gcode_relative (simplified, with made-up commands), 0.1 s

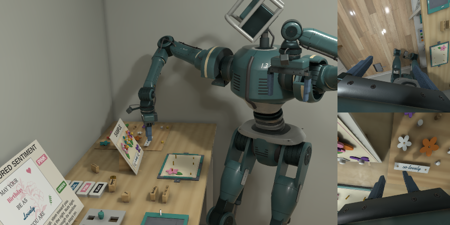R 250 -473 70, 0 -1 -100, -62 -79 1, 48. L 318 239 408, 0 0 -100, 0 -100 0, 110. Base. Camera 1506 762 790, -71 -62 -33, -65 76 -4

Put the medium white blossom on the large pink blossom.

T1 G91 G1 X8.0 Y-18.9 Z-0.9 A0.1 B0.1 C2.9 S48.3
